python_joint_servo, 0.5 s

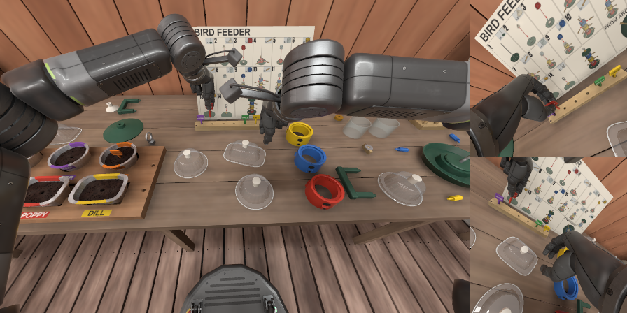R joints 120 37 -88 123 70 -93 91, 479 -102 111, 4 1 -100, 99 -11 4, 21, tips 15 29 124, 24 65 125, 7 65 125, -10 40 66, -21 39 60. L joints 113 23 -88 82 69 -77 58, 642 59 100, 0 0 -100, -100 6 0, 0, tips 15 -38 124, 23 -53 126, 6 -54 125, -9 -41 58, -21 -40 52. Torso joints 162. Base. Camera 177 -4 394, 63 -3 -77, -4 -100 1
right.servo_j([2.099, 0.653, -1.538, 2.145, 1.229, -1.630, 1.585])
right.gripper.move(0.021)
right.move_thumb(0.015, 0.029, 0.124)
right.move_index(0.024, 0.065, 0.125)
right.move_middle(0.007, 0.065, 0.125)
right.move_ring(-0.010, 0.040, 0.066)
right.move_little(-0.021, 0.039, 0.060)
left.servo_j([1.968, 0.397, -1.537, 1.433, 1.198, -1.344, 1.014])
left.gripper.move(0.000)
left.move_thumb(0.015, -0.038, 0.124)
left.move_index(0.023, -0.053, 0.126)
left.move_middle(0.006, -0.054, 0.125)
left.move_ring(-0.009, -0.041, 0.058)
left.move_little(-0.021, -0.040, 0.052)
torso.move(0.162)
base.move(0.000, 0.000, 0.000)

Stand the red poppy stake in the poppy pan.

right.servo_j([2.052, 0.608, -1.575, 1.868, 1.189, -1.484, 1.338])
right.move_ring(-0.010, 0.040, 0.065)
left.servo_j([2.027, 0.699, -1.466, 1.740, 1.274, -1.447, 0.996])
left.move_thumb(0.016, -0.048, 0.120)
left.move_index(0.022, -0.047, 0.123)
left.move_middle(0.006, -0.048, 0.122)
left.move_ring(-0.010, -0.041, 0.057)
left.move_little(-0.022, -0.042, 0.051)
